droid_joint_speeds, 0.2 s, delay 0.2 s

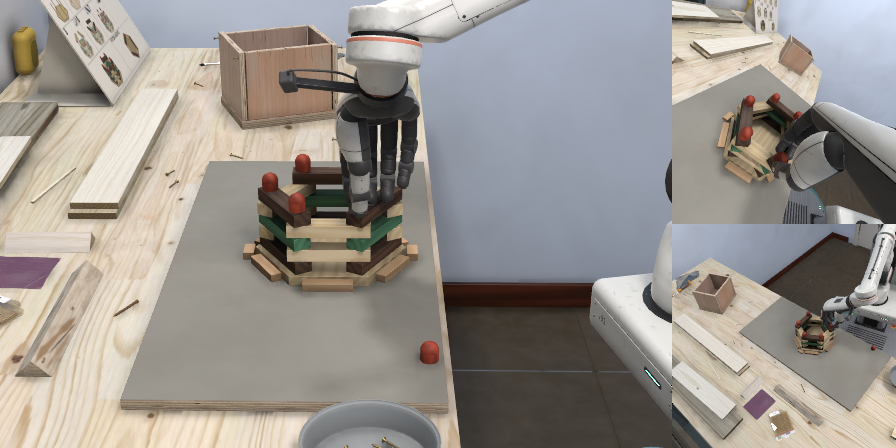R joints -3 5 106 -66 96 84, 529 -113 140, 0 0 -100, -16 -99 0, 14, tips 22 50 176, 30 86 177, 6 85 176, -18 84 173, -39 87 155. Torso joints 326. Base. Camera 829 1246 736, -18 -89 -42, -98 20 -1

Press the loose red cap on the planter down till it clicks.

[0.01, -0.02, 0.00, 0.00, 0.01, -0.02, 1.00, 0.000, 0.000, 0.000, 0.001, -0.007, -0.003, 0.000, -0.005, 0.000, 0.000, -0.009, 0.000, 0.000, -0.009, 0.000, 0.000, 0.000, 0.000, 0.00]
